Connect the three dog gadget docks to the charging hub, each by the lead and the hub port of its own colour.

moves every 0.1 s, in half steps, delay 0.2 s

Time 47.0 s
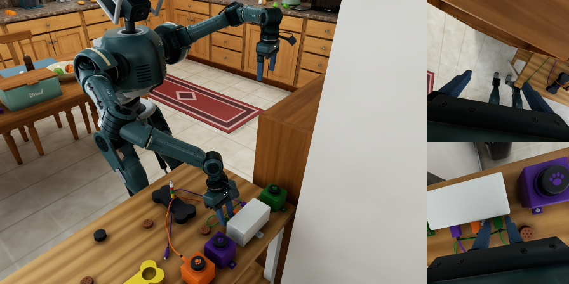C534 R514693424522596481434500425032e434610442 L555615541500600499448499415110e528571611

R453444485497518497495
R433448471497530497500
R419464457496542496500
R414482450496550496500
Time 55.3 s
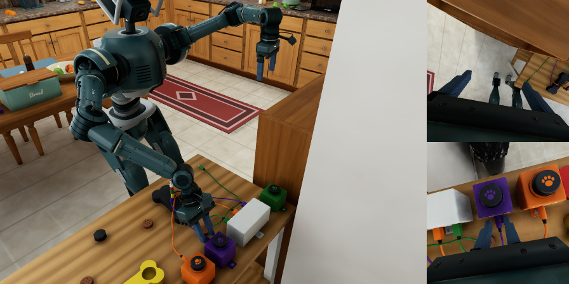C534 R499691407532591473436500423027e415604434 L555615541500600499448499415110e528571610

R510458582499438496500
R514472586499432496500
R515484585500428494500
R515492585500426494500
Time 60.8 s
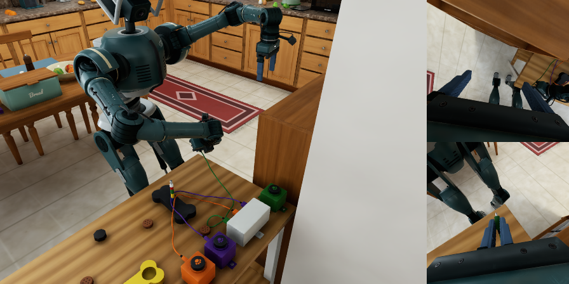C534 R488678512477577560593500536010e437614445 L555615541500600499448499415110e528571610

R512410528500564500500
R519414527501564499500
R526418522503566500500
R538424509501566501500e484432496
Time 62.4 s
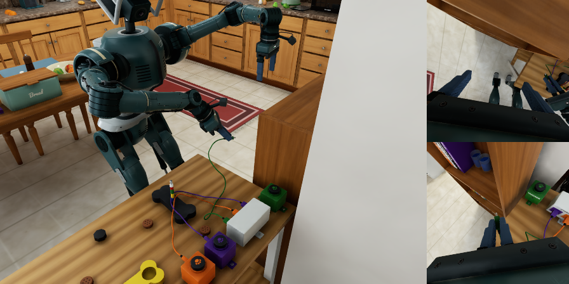C534 R523662488564577497496500400010e433594441 L555615541500600499448500415110e528571610

R543568441500562500500e554550533 Le501502499
R540574447500558500500e554554539
R540580453500554500500e554556545
R539576457499546499500
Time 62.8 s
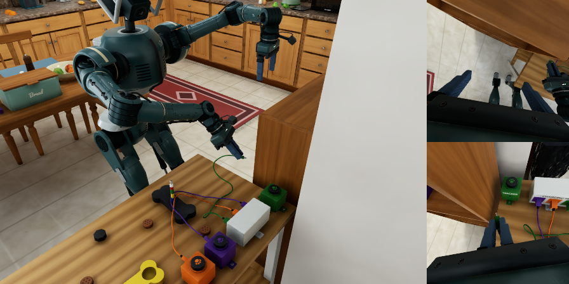C534 R530675477558577474458500409010e443605448 L555615541500600499448500415110e528572611

R538574461500538500500
R536562466500524500500
R534548468500512500500
R528530474
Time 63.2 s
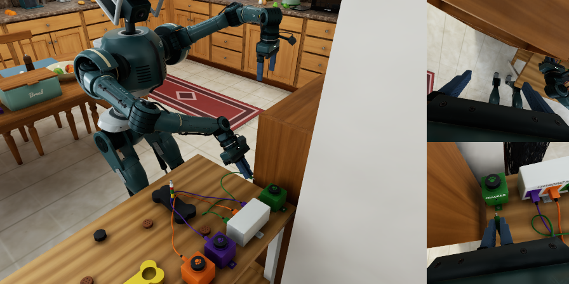C534 R539691468549577458435500424010e452616457 L555615541500600499448500415110e528572610

R522514480
R514506488
R507502496
hold
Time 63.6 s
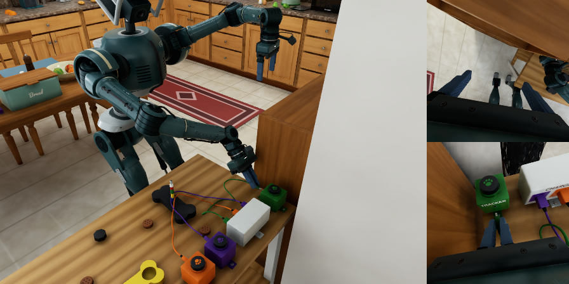C534 R543694464548577457434500425010e454619461 L555615541500600499448500415110e528572610

R500500500
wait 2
R503500497
R507502493
R508502491
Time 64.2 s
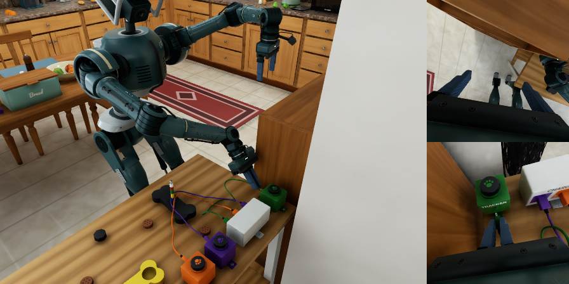C534 R544694464548577457434500425010e455619461 L555615541500600499448499415110e528572610

R510500493
R511500491
R514500488
R518500484
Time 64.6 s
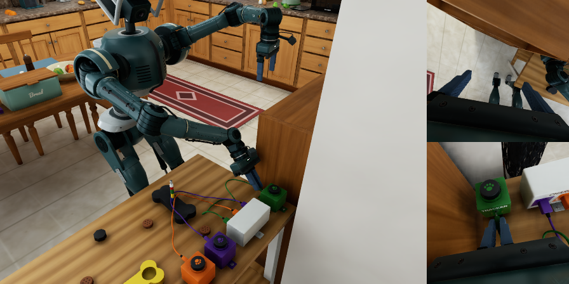C534 R546694462548577457434500425010e456620462 L555615541500600499448499415110e528572610

R521500481
R521500481
R517500486
hold
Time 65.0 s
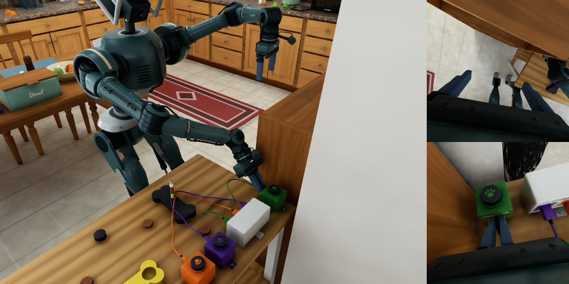C534 R548694461547578458434500425010e457620464 L554614541500600499448500415110e528572610

hold
R508500491
R503500497
R500500500
R500500500500500497517
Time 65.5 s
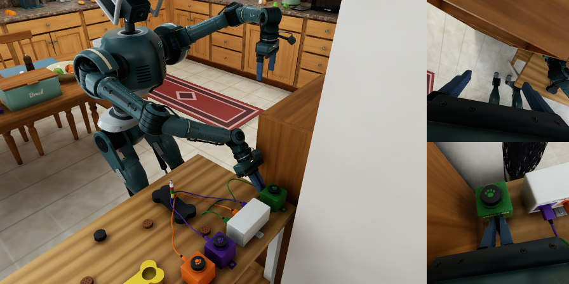C534 R548695461547577458434500425010e456620463 L555615541500600499448499415110e528572610

R500500500
hold
hold
R499498501
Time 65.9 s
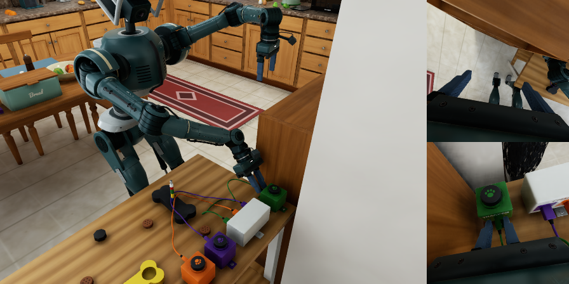C534 R548694461548577458434500425027e456620463 L555615541500600499448499415110e528572610

R497490503
R494476506
R486458512e493466482
R479442519500500500523
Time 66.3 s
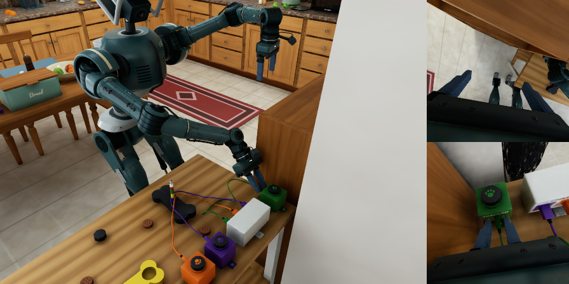C534 R547691462548577458434500425027e456619462 L555615541500600499448499415110e528572610

R469434526
R461434534
R455436537
R455444540
